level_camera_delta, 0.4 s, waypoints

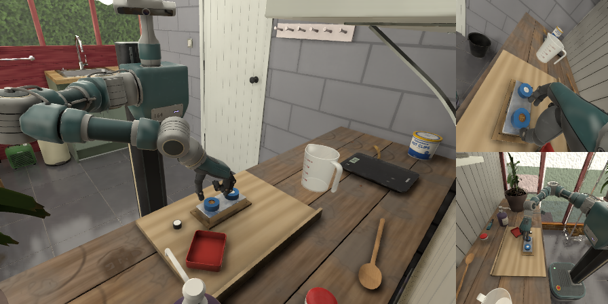R -27 415 565, -1 100 1, 89 0 46, 54, tips 15 12 124, 24 81 125, 6 81 125, -10 40 66, -21 39 59. Base. Camera 507, 2 45 89, 100 -3 0

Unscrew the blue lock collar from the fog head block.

R500522501500500500501t500500500i500500500m500499500r500500500l500500500 B500500500
